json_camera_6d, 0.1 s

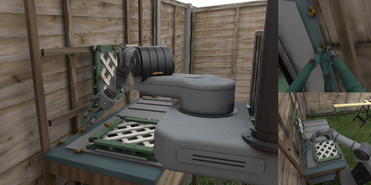R -273 160 1224, -63 74 23, -78 -58 -23, 25. Base. Camera 476, -1 -97 -22
{"arm": {"position": [-0.273, 0.160, 1.224], "rotation": [0.042, 0.324, -0.945, -0.777, -0.584, -0.235], "gripper": 0.025}, "base": [0.000, 0.000, 0.000]}

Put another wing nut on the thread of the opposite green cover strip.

{"arm": {"position": [-0.279, 0.168, 1.227], "rotation": [0.044, 0.318, -0.947, -0.749, -0.617, -0.242], "gripper": 0.025}, "base": [0.000, 0.000, 0.000]}
